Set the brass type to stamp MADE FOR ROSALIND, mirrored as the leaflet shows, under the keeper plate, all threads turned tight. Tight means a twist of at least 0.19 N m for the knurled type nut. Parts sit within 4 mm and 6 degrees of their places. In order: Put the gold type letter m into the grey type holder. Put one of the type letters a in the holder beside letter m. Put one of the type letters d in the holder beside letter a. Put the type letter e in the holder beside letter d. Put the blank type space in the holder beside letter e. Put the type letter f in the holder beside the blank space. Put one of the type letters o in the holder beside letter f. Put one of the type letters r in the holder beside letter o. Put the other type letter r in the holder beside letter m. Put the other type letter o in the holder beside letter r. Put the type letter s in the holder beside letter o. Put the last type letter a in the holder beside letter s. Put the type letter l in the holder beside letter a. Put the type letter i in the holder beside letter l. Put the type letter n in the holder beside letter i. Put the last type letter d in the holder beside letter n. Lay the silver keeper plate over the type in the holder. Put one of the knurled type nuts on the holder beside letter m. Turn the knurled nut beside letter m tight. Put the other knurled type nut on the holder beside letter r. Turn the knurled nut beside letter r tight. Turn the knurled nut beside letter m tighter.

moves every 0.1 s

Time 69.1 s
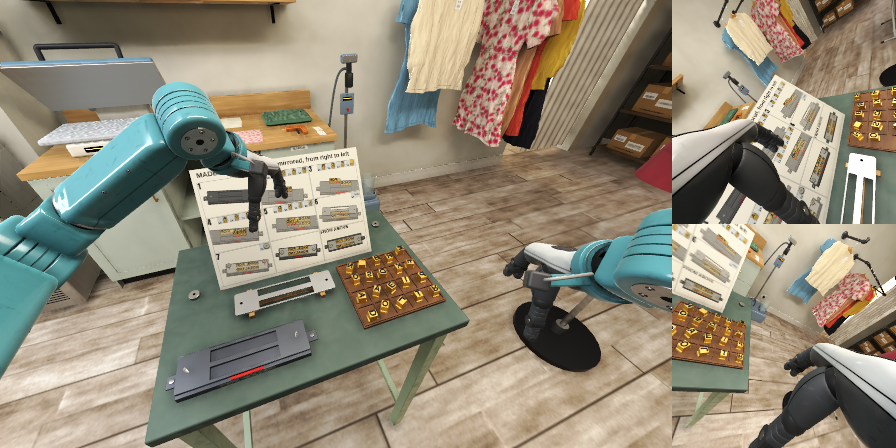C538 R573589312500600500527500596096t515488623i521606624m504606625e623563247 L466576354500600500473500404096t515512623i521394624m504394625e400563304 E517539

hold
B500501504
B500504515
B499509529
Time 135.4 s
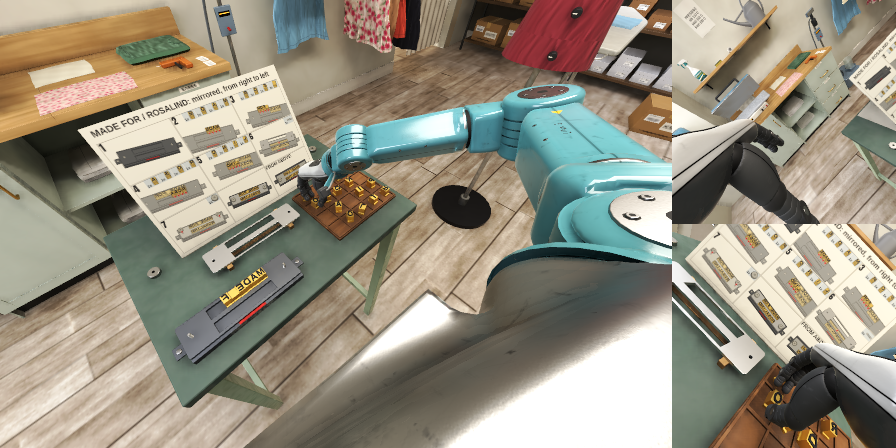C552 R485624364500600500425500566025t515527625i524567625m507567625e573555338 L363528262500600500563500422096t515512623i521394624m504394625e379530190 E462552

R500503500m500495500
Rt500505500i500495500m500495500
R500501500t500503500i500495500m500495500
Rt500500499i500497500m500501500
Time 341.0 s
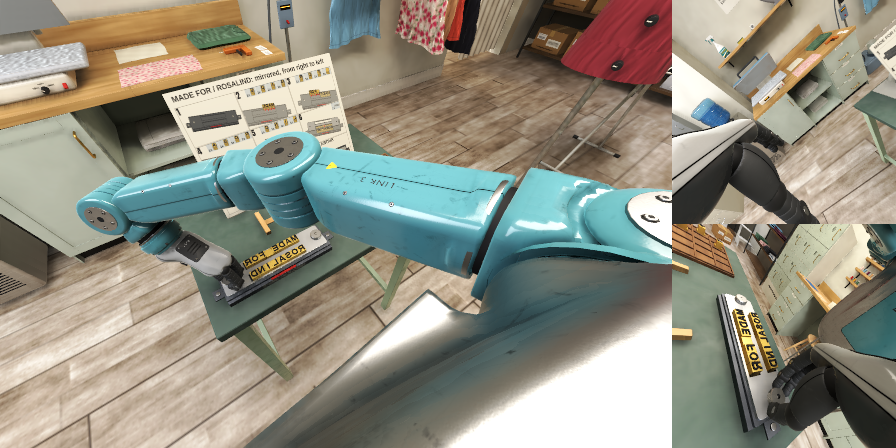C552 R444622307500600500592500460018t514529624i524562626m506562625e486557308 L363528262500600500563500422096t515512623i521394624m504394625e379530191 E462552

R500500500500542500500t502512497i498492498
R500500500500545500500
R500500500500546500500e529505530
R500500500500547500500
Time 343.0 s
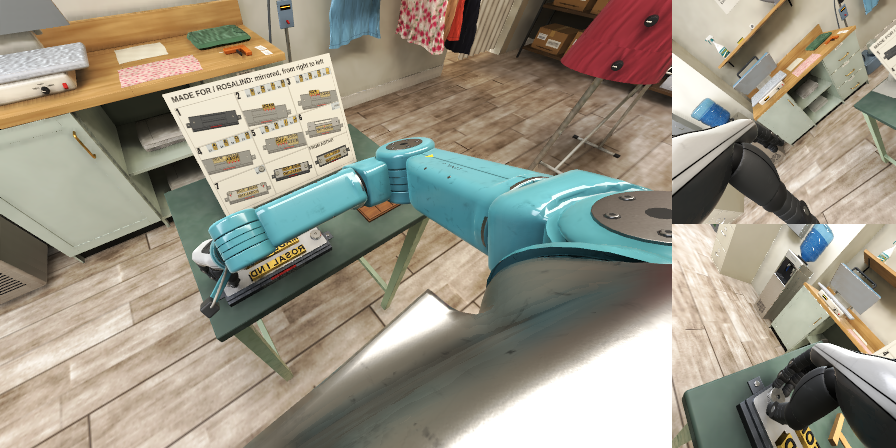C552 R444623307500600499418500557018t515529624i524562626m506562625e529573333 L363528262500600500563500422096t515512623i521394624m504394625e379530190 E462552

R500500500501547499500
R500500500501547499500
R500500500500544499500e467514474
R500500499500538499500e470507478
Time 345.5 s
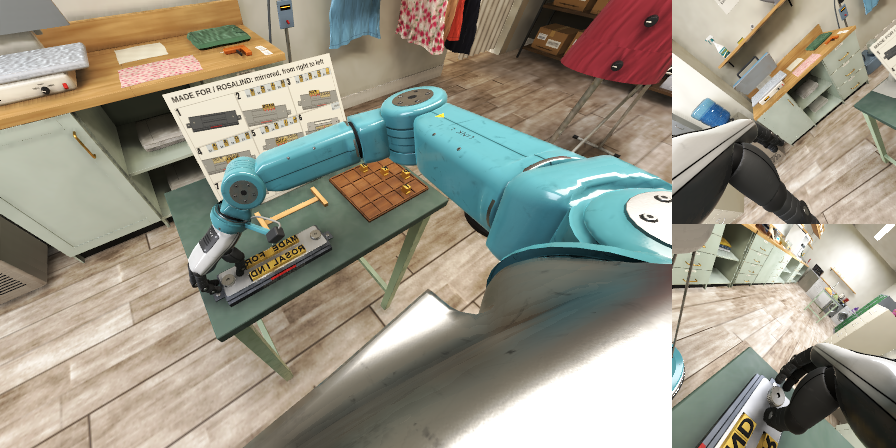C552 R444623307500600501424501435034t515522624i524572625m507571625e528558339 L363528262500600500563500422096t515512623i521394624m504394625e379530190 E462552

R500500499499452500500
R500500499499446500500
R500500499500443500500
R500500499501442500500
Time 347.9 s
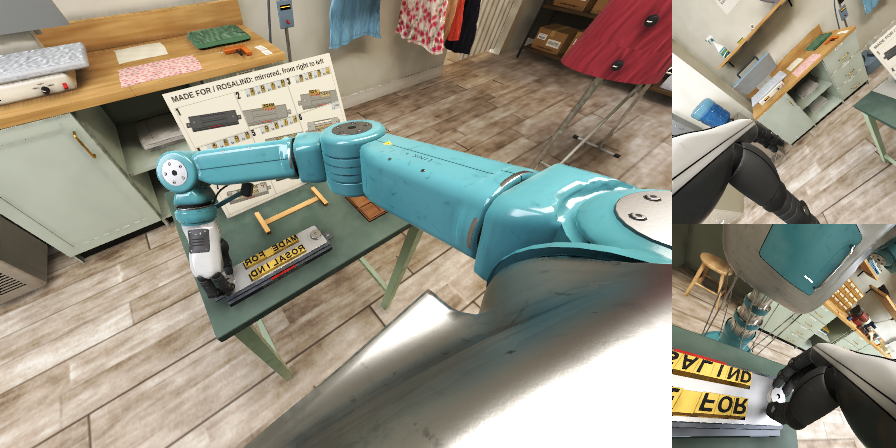C552 R444623307500600501503501400018t515529624i524562625m507562625e508562329 L363528262500600500562500422096t515512623i521394624m504394625e379530190 E462552

R500500501499546500500
R500500501500546500500e542499518
R501500501500546501500
R501500501500544501500
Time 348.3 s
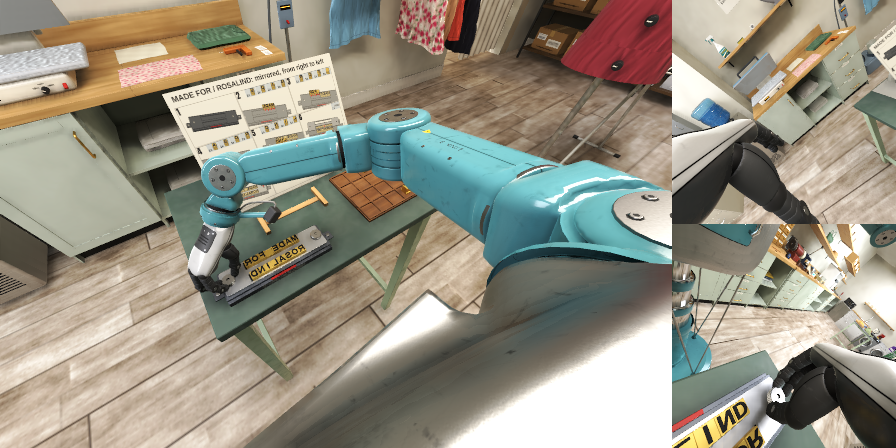C552 R444623307501600500438501422018t515529624i524562625m507562626e526562337 L363528262500600500562500422096t515512623i521394624m504394625e379530191 E462552

R501501500500542500500
R501501500500540500500
R501500500500539501500e513506501
R501501500501540500500
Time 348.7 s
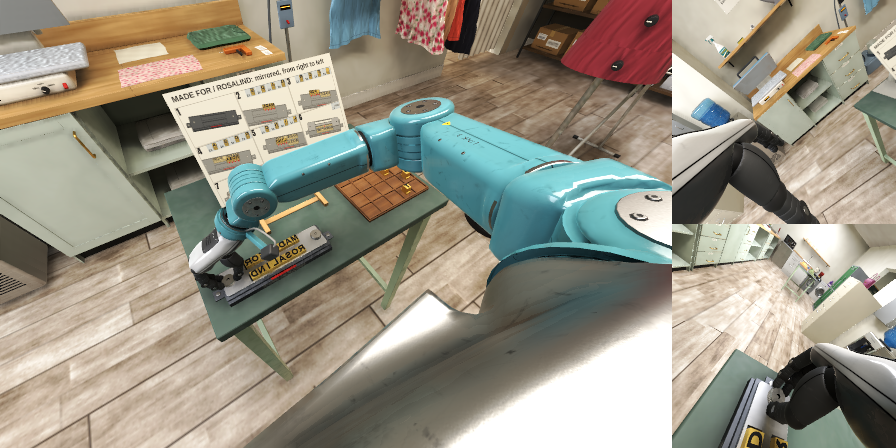C552 R444623307501600499404500471018t515529624i524562625m507562626e533561339 L363528262500600500563500422096t515512623i521394624m504394625e379530191 E462552

R501501500501543500500
R500500500501545500500
R500500500501547501500
R500500500501547501500
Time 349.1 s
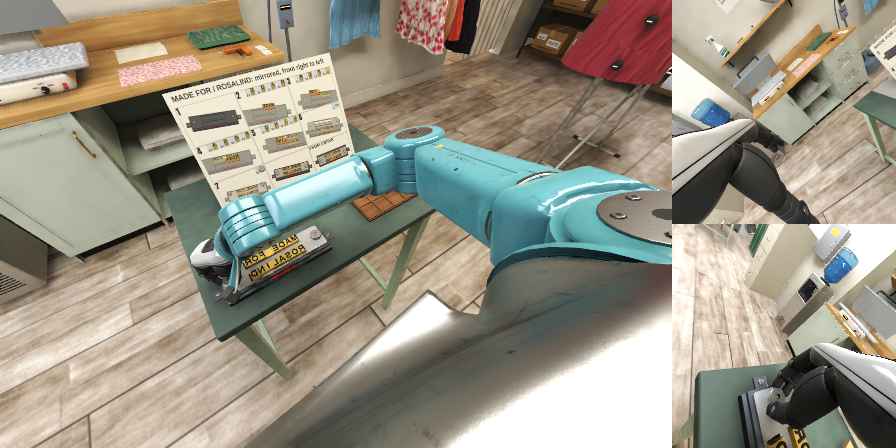C552 R444623307500600499407501536018t515529624i524562625m507562626e531571335 L363528262500600500563500422096t515512623i521394624m504394625e379530191 E462552

R500500500501547500500e470519481
R500500500501547499500
R500500500501546499500
R500500499501542499500
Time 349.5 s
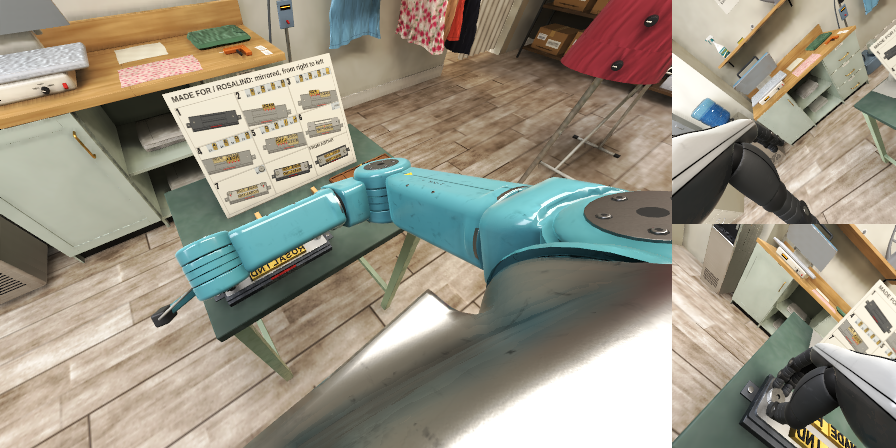C552 R444623307500600499452501588018t515529624i524561625m506561625e518580325 L363528262500600500563500422096t515512623i521394624m504394625e379530191 E462552

R500500499501536499500e471507478
R500500499502523499500
hold
hold
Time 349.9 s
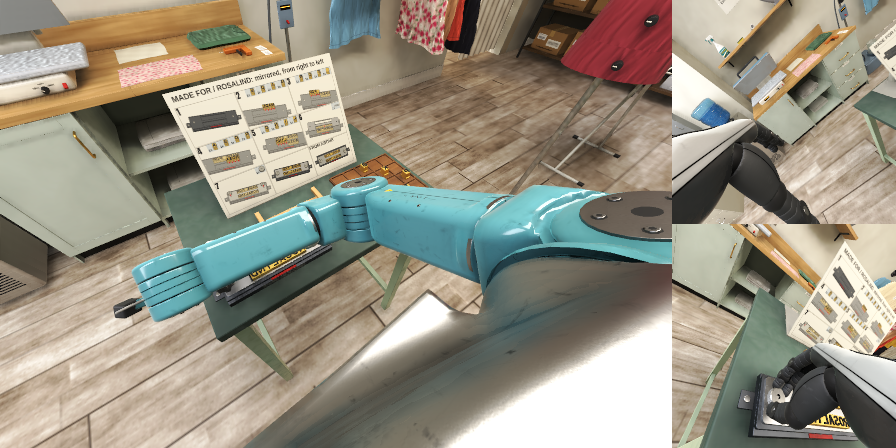C552 R444623307500600500485500599018t515529624i524561625m506562626e510582319 L363528262500600500563500422096t515512623i521394624m504394625e379530191 E462552

R500500500500497500500t500511497i499496499m500494498
R500500500500491500500t500504499i500498499m500498499
R500500500500472500500t500499500i500501500m500501500e519488520
R500500500500453500500t500499500i500501500m500501500
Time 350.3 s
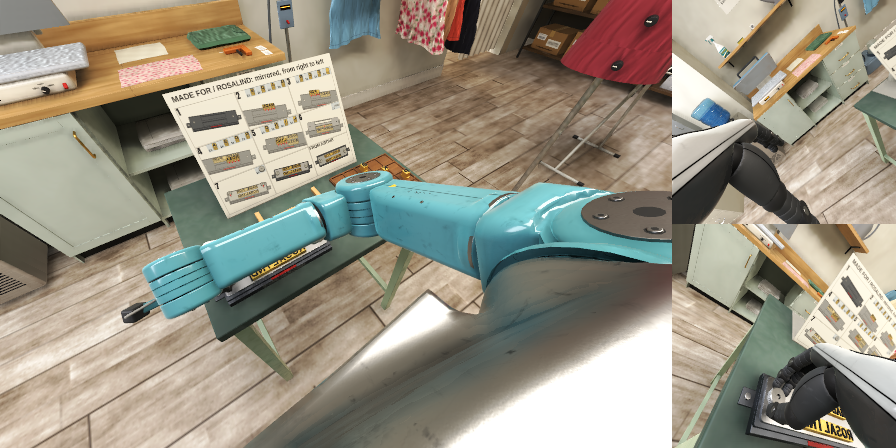C552 R444623307500600500466500594019t515528624i525562625m507562626e514579323 L363528262500600500563500422096t515512623i521394624m504394625e379530191 E462552

R500500500500444500500t500498500i500502500m500502500
R500500500499442500500t500498500i500502500m500502500e541477529
R500500500499442500500t500495500i500505500m500506500
R501500500499443500500t500493500i500507500m500509500
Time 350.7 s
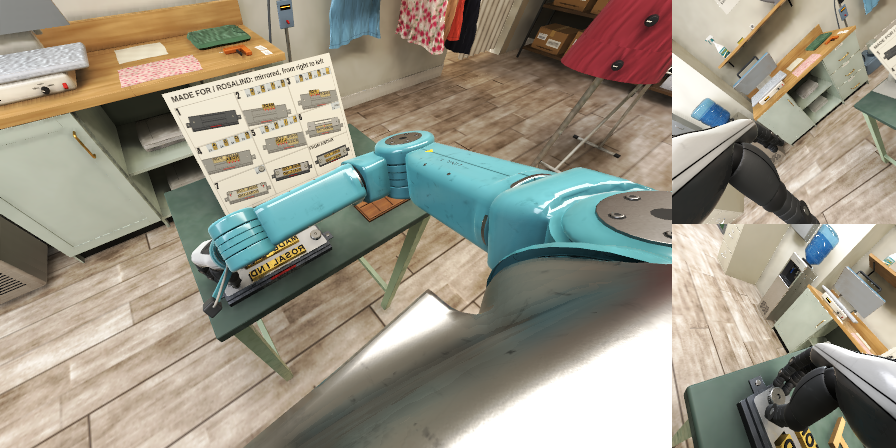C552 R444623306501600500407501537025t515525625i524565625m506565626e530570335 L363528262500600500563500422096t515512623i521394624m504394625e379530190 E462552

R501500500499450500500t500495500m500509500e514467515
R500500500499457501500t500499500
R499500501499461500500i499501500m500504500
R499500502499463500500m500501500
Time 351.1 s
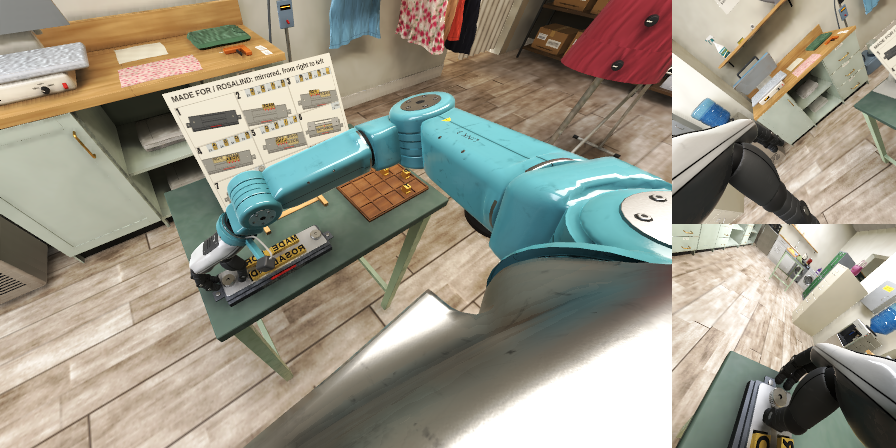C552 R444623306501600501405501470036t516521625i524571625m506574625e532558340 L363528262500600500563500422096t515512623i521394624m504394625e379530191 E462552

R499500502499464500500m500498500
R499500500500464500500
R499499500500459501500m500498500e481522489
R500500499499452500500
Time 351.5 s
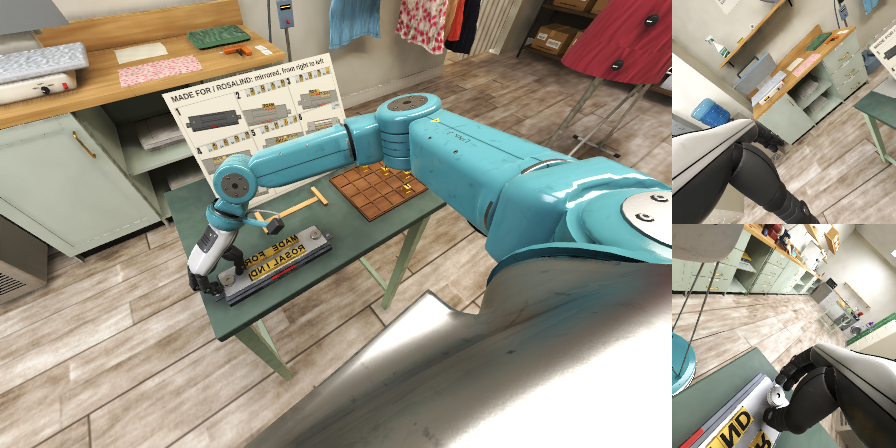C552 R444622307500600501435501424035t516522625i523571625m506572625e526561337 L363528262500600500563500422096t515512623i521394624m504394625e379530191 E462552

R501501499499446500500
R499500500500443500500
R499500500501443500500
R500500499501442500500
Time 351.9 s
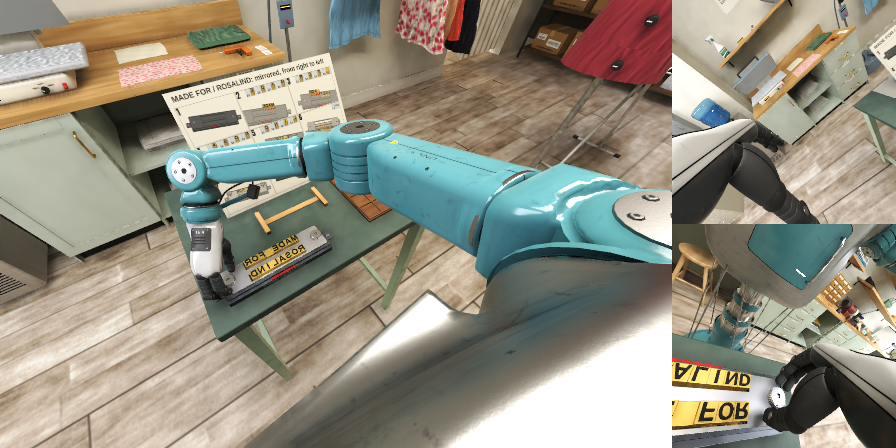C552 R444623307499600499512499401035t516522625i523571625m506572625e506563327 L363528262500600500563500422096t515512623i521394624m504394625e379530191 E462552

R500500500501442500500e449487462
R500500500502442500500t499501500m500499500
R500500501502442500500t499500500i500496500m500495500
R500500501502442499500m500495500
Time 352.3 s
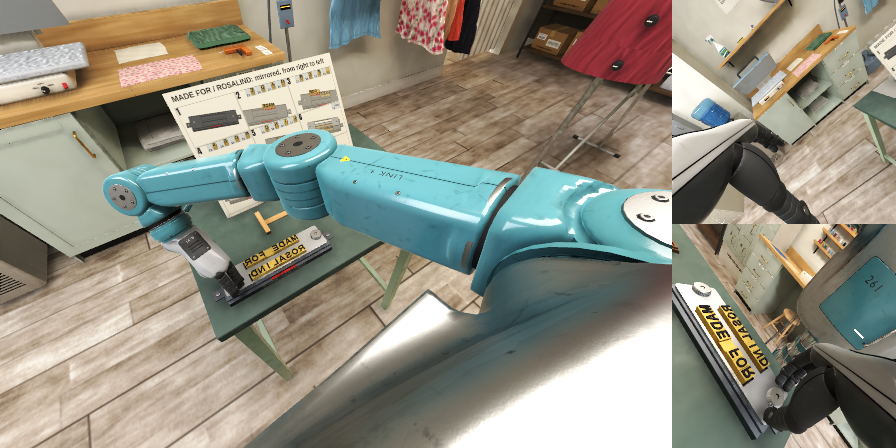C552 R444623306499600498583500444033t515522625i523570625m506570625e489559312 L363528262500600500563500422096t515512623i521394624m504394625e379530191 E462552

R500500502502457499500i500496500m500495500
R500500502502480500500i500496500m500495500
Ri500496500m500495500
R500500501i500496500m500495500
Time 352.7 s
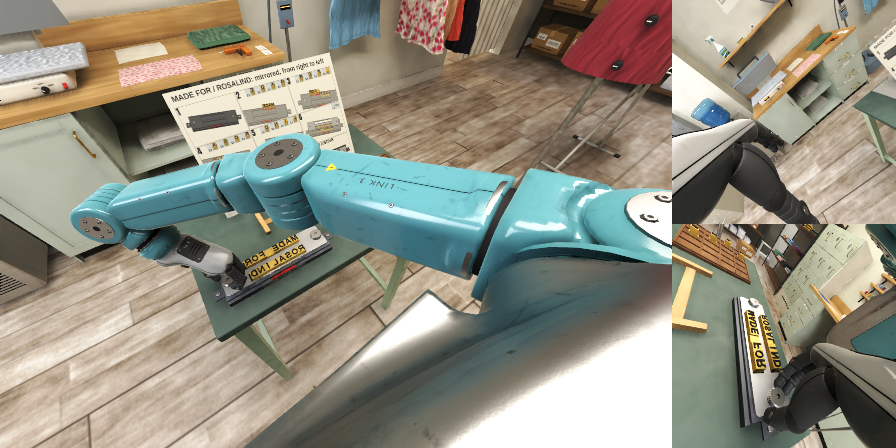C552 R444623306500600499598500480027t515522625i524565625m506564625e486558308 L363528262500600500562500422096t515512623i521394624m504394625e379530191 E462552

Ri500496500m500495500
Ri500498500m500500499
Rt500505499m500498498
Rt501510498i499497499m500496498
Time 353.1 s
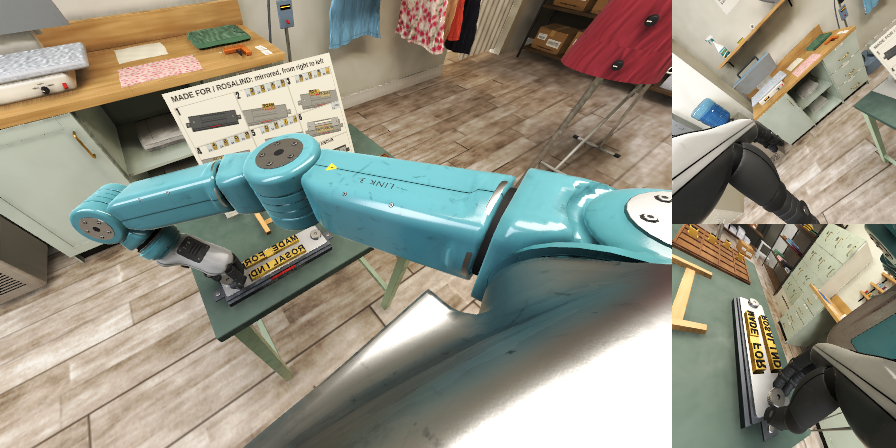C552 R444623307500600500598500480023t515525624i524563626m507562625e486558308 L363528262500600500563500422096t515512623i521394624m504394625e379530191 E462552

R499500500500503500500t501513497i499495498m500493498
R499500500500516500500t501511498e500498500
R499500500500530500500i499494498m499492497
R499500500500539500500
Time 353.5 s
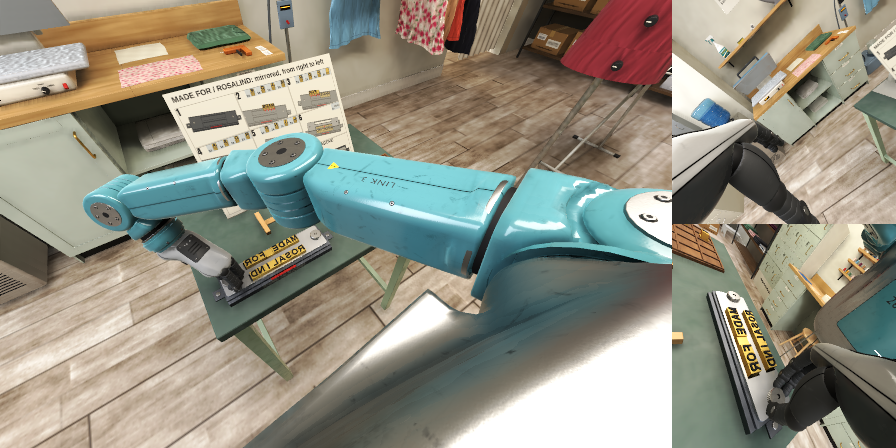C552 R444623307500600500588500452018t516529624i524562625m506562625e487558309 L363528262500600500563500422096t515512623i521394624m504394625e379530191 E462552

R500500500500544500500
R500500501500546500500
R500500501500547500500e533506533
R500500501500547500500
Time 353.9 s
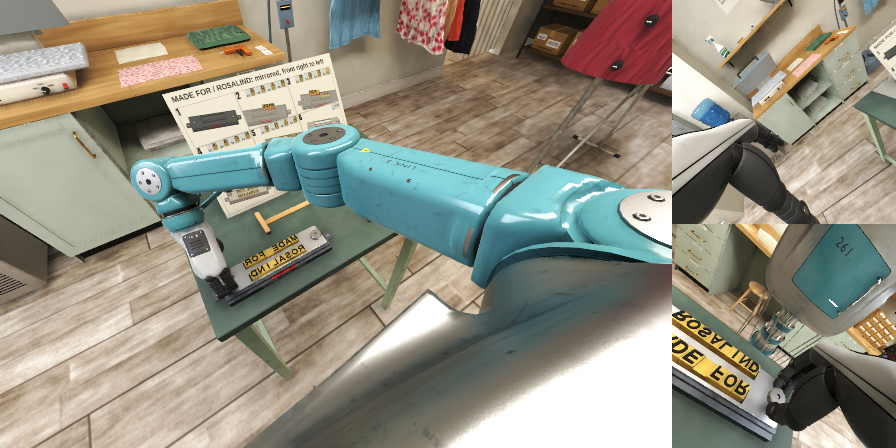C552 R444623307500600501538501407018t516529624i523562625m506561625e497561320 L363528262500600500563500422096t515512623i521394624m504394625e379530191 E462552

R500500501500547500500
R500500501499548500500e545506527
R500500501499548501500
R500500501500547501500t499510497
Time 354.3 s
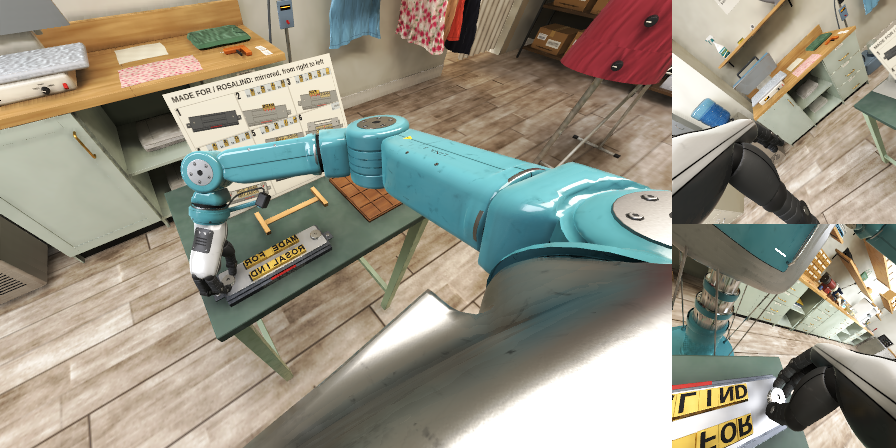C552 R444623307500600501468501405018t516529624i523562625m506561625e515563332 L363528262500600500562500422096t515512623i521394624m504394625e379530190 E462552

R500500501500546500500
R501500501500545500500e534493514
R501500501500544501500
R501500501499541501500
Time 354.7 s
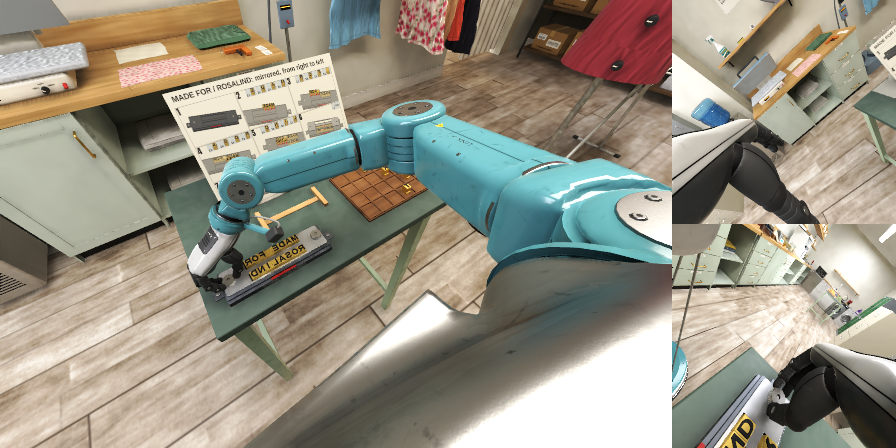C552 R444623307501600501417501444018t515529624i523562625m506561625e529561338 L363528262500600500563500422096t515512623i521394624m504394625e379530191 E462552

R501500501499539501500e516503502
R501500500500540500500
R501500500500543500500
R501500500501545501500
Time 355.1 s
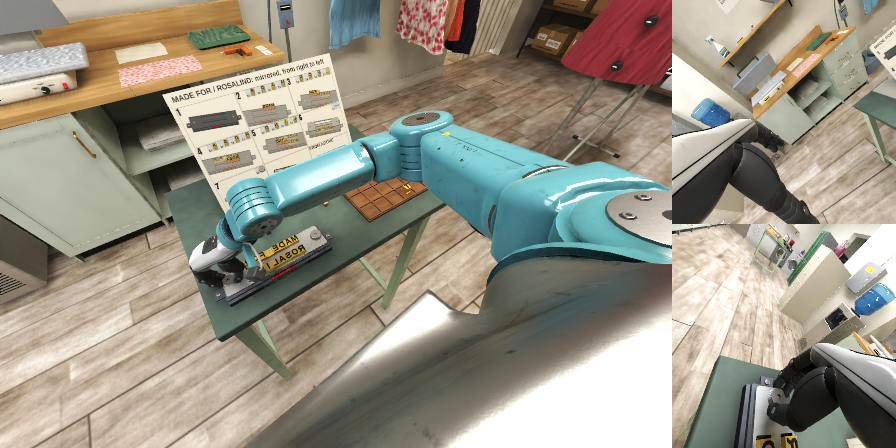C552 R444623306501600499400501502018t514529623i523562625m506562625e534565338 L363528262500600500562500422096t515512623i521394624m504394625e379530190 E462552

R501500500501546501500
R500500501500547500500
R500500500500548500500e472521483
R501500500501548500500
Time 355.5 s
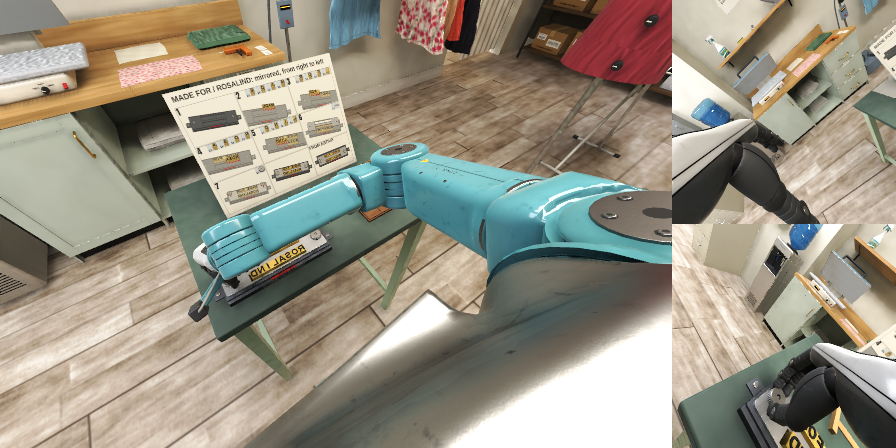C552 R444623307500600499425501566018t514529623i523562625m506561625e527575332 L363528262500600500563500422096t515512623i521394624m504394625e379530190 E462552

R501500500501547500500
R501500500501545499500
R501500499501540499500e469510475
R501500499501530499500e476502483
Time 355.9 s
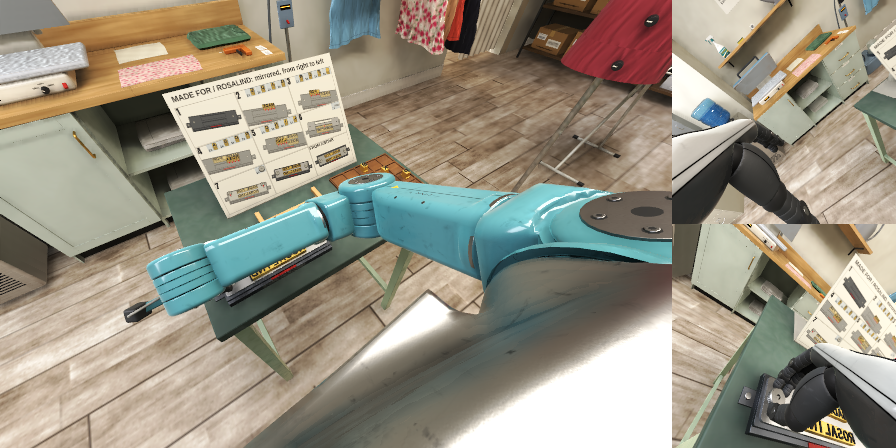C552 R444623307500600499477501597018t514529623i523562625m506561625e514582321 L363528262500600500563500422096t515512623i521394624m504394625e379530191 E462552

R501500499501515500500
hold
Rt502510498m500492497
hold
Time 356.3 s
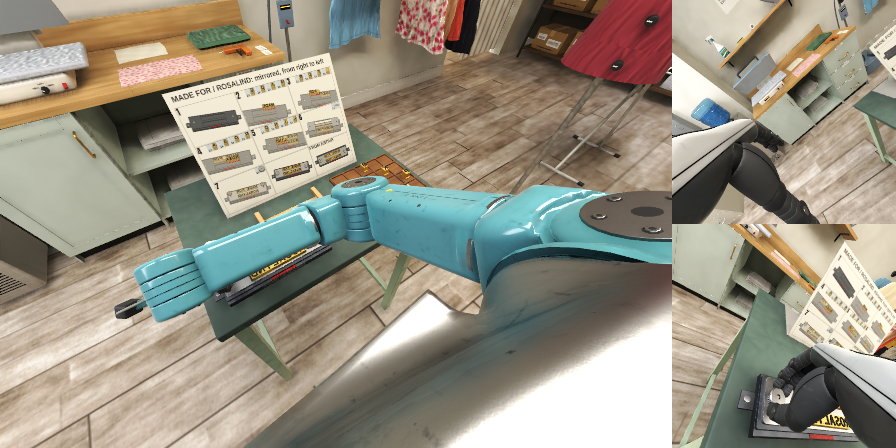C552 R444623307499600500485500599018t515529624i523562625m506561625e511582319 L363528262500600500563500422096t515512623i521394624m504394625e379530190 E462552

R500500499500499499500t501505499i500497499m500496498
R500500499500496499500t499501500i500499500m500499500
R500500500500484500500t499499500i500501500m500501500
R500500500500464500500t499498500i500501500m500502500e525487524
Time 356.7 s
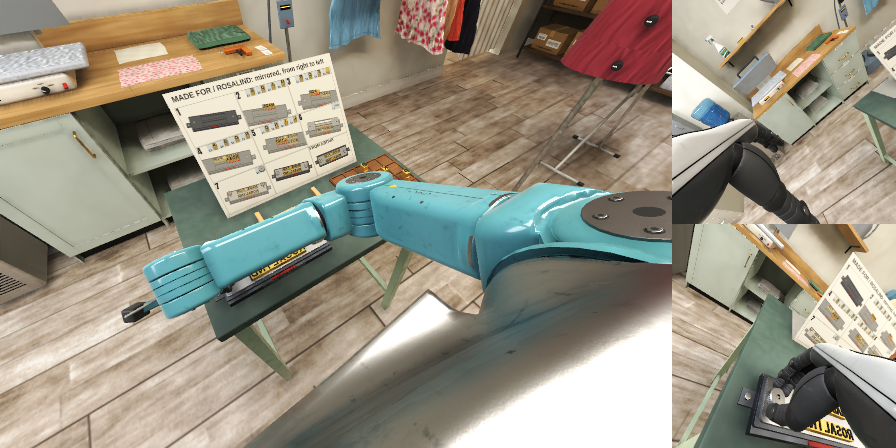C552 R444623307500600500467500594021t515527624i524563625m506562625e512581321 L363528262500600500563500422096t515512623i521394624m504394625e379530191 E462552

R500500500500449500500t499498500i500502500
R500500500500443500500t499497500i500503500m500503500
R500500500499442500500t500494500i500507500m500509500e540475527
R501500500499442500500i500508500m500507500
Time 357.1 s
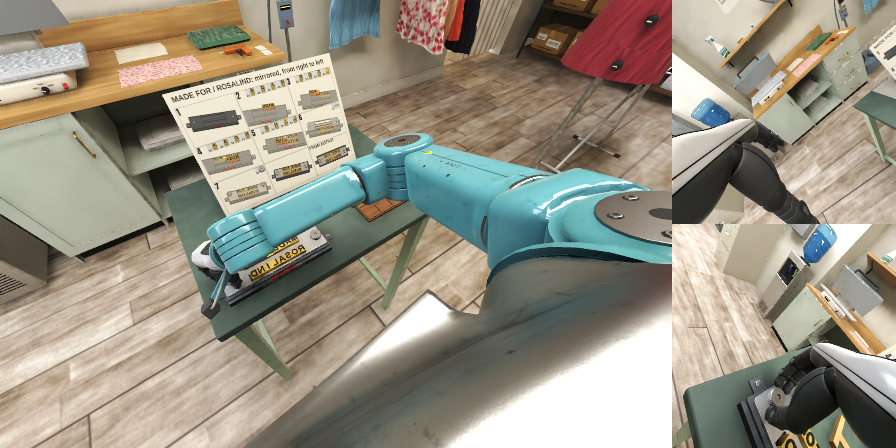C552 R444623307501600500408501538031t514523624i524568625m506569625e528572334 L363528262500600500563500422096t515512623i521394624m504394625e379530190 E462552

R501500500499446500500i500508500m500505500e522470518
R500500500499453500500t501500500i500502500e508468513
R500500501499459500500m500502500
R500500501499462500500
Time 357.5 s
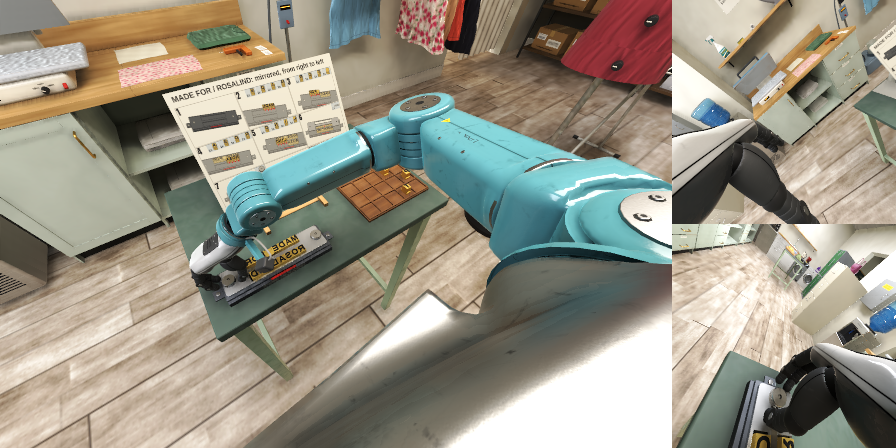C552 R445623306501600501404501471035t515522624i524572625m506571625e533559340 L363528262500600500563500422096t515512623i521394624m504394625e379530191 E462552

R499500502499463500500
R498500502500463501500
R498500500500461501500e484519491
R500500499499455500500m500499500
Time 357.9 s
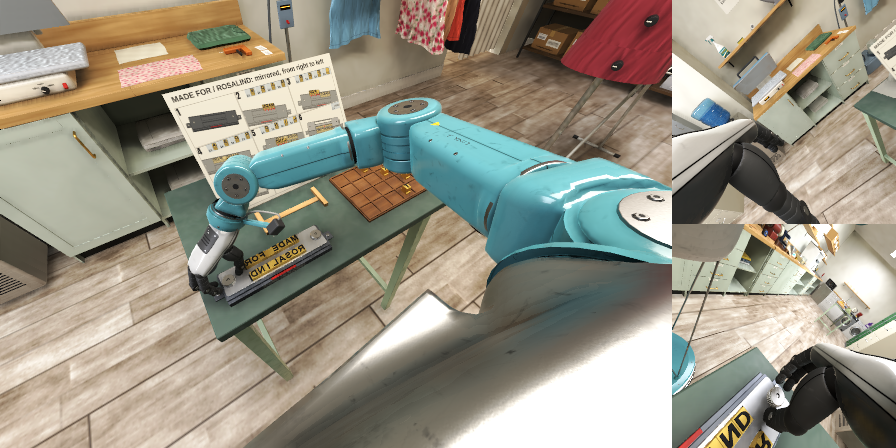C552 R444623307500600500435500424035t516522624i524572625m506572625e527560338 L363528262500600500563500422096t515512623i521394624m504394625e379530191 E462552

R501500500499449499500
R500500500500445500500
R499500499501443500500t499501500
R500500500501442500500t500505500i500498500m500498500
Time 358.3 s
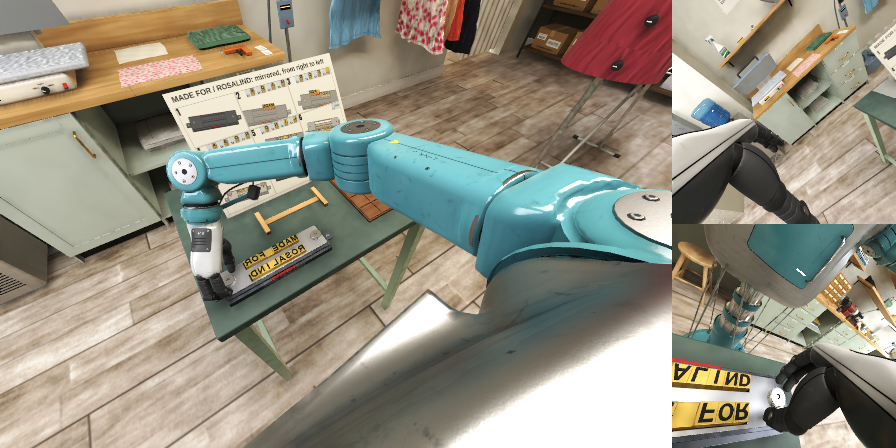C552 R444623306499600499512500401034t515522624i524572625m506571625e509563329 L363528262500600500563500422096t515512623i521394624m504394625e379530190 E462552

R500500500501442500500t500509498i500496499m500496499
R500500500501442500500t500499500i500500501m500501500
R500500501502442499500t499499501i500498501m500498501e460488462
R500500501502442499500t499496501i500497500m500497501
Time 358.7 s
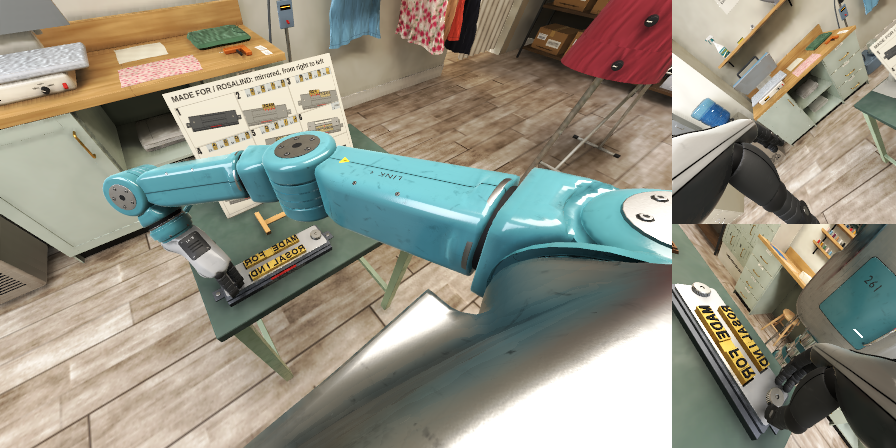C552 R444623306500600498583499444030t515525624i524569626m506569625e490559313 L363528262500600500563500422096t515512623i521394624m504394625e379530191 E462552

R500500502502447500500i500494499
R500500501502468500500i500494500m500495500
R500500501502489500500t500499500m500495500
Ri500496500m500495500
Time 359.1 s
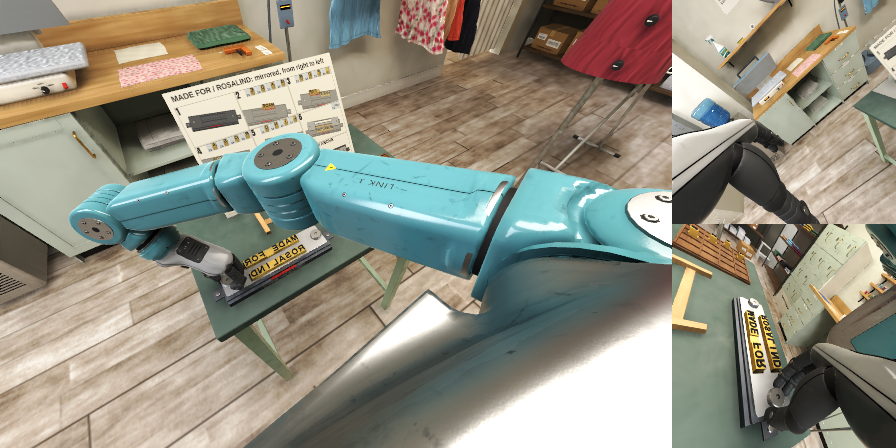C552 R444623306500600500598500480026t515523624i524563626m506563626e486557308 L363528262500600500563500422096t515512623i521394624m504394625e379530191 E462552

Ri500494500m500494500
Rt500502500i500498499m500499499
Rt501507499i499497499m500497498
Rt501512498i499495498m500495497
Rt501512497i499494498
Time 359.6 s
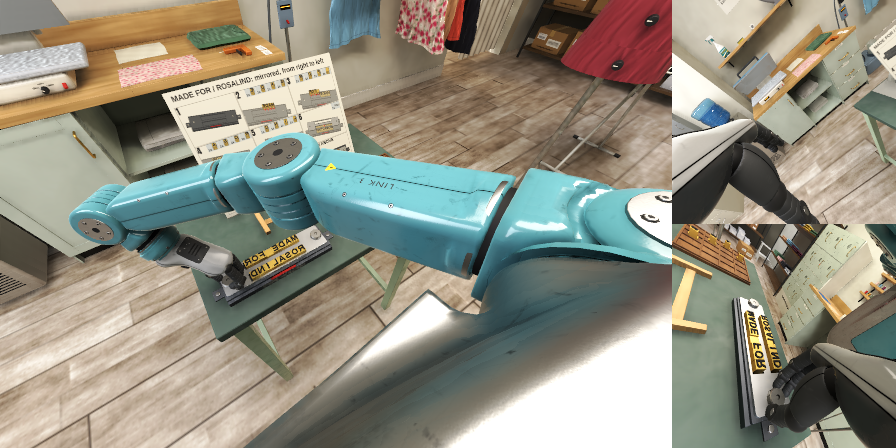C552 R444623306500600500598500480019t516528624i524562625m506561625e486557308 L363528262500600500563500422096t515512623i521394624m504394625e379530191 E462552

Rt501511498i499492498m500493498
R499500500500509500500
R499500500500523500500
R499500501500535500500m500492497e508502508
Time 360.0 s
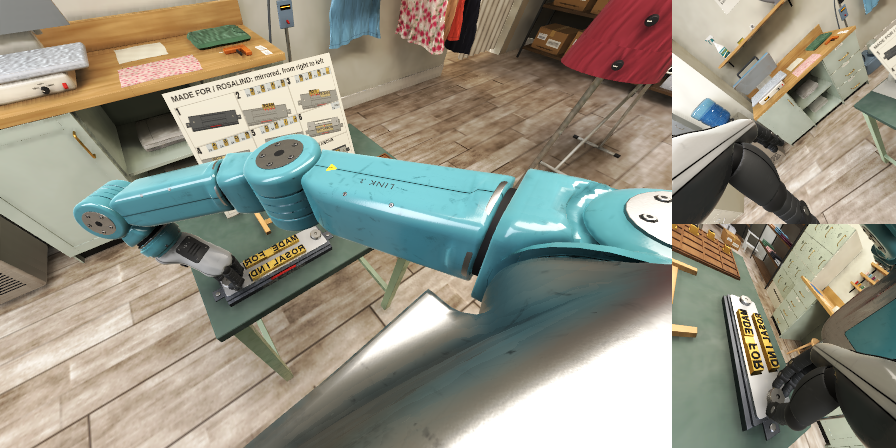C552 R444623306500600500594500465018t516529624i524561626m506561626e486558308 L363528262500600500563500422096t515512623i521394624m504394625e379530191 E462552

R500501501500543500500
R500501501500547500500
R499501501500548500500e531505531
R500501501500547500500
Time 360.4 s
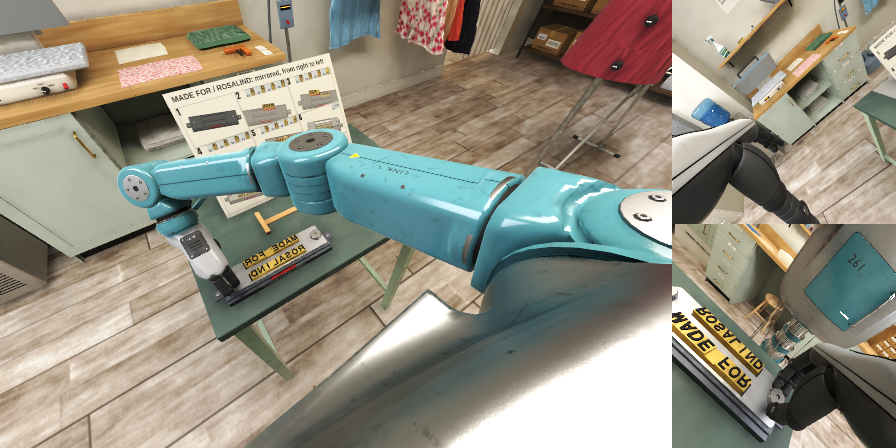C552 R444623306500600500553500415018t515528624i524561626m507561626e495560318 L363528262500600500563500422096t515512623i521394624m504394625e379530191 E462552

R500501501500547501500
R500501502499548501500
R500501502499548500500e546506526
R500501502500548500500
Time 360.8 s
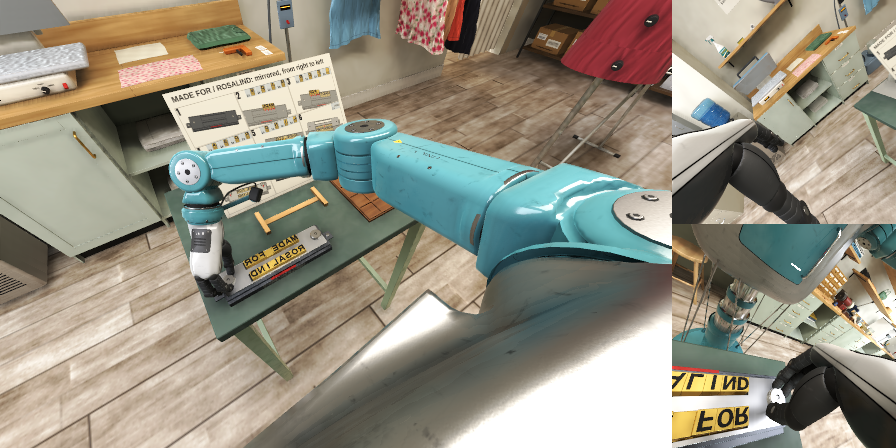C552 R444623306500600501486501401018t515528624i524561626m507561626e513563331 L363528262500600500562500422096t515512623i521394624m504394625e379530191 E462552

R500501502500548500500
R501501502499546501500
R501501502499545501500e531492512
R501501501500543500500
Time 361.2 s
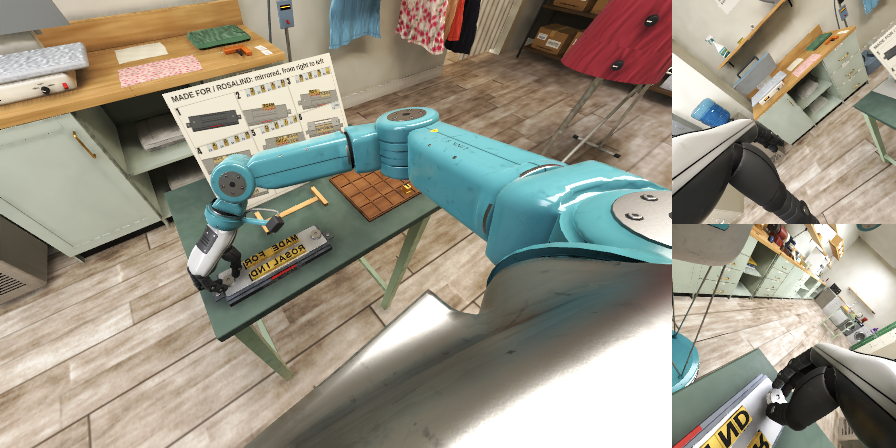C552 R444623307500600501427501432018t515528624i524561626m507561626e528562338 L363528262500600500562500422096t515512623i521394624m504394625e379530191 E462552

R502501500500542500500e520505503
R502501500499542500500e518525495
R502501500499544500500
R501501500500546500500t503511497
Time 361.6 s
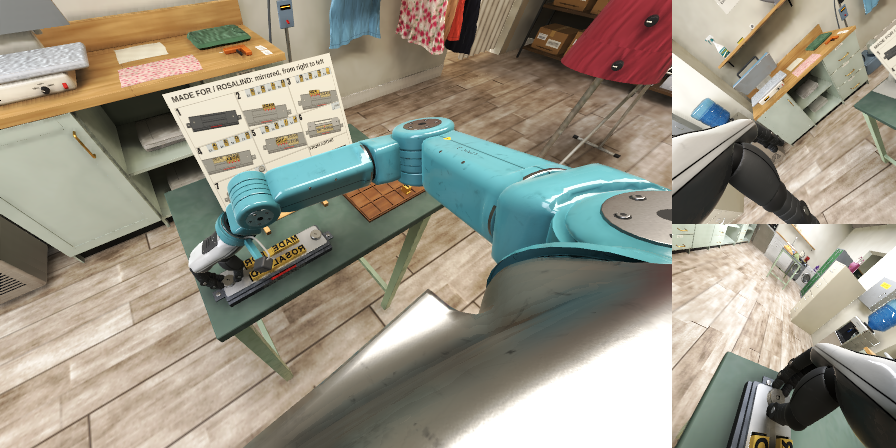C552 R444623306501600500401501487018t515528624i524561626m507561626e535568337 L363528262500600500562500422096t515512623i521394624m504394625e379530190 E462552

R501501500500548501500
R501501500500548501500
R501501500500548500500
R501501499500548500500e468517481
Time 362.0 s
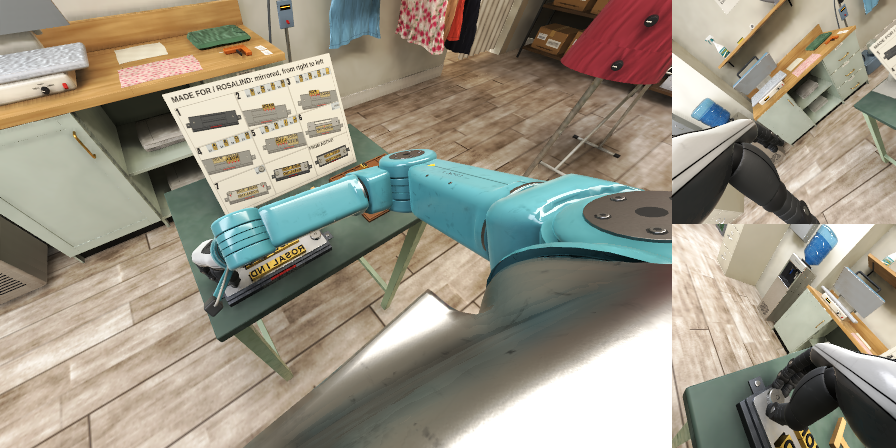C552 R444623307500600500416500554018t515528624i524561626m507561626e529578330 L363528262500600500563500422096t515512623i521394624m504394625e379530190 E462552

R501501499500548500500
R501501499501546500500
R501501499500542499500e468511474
R500501499500535499500e472499483
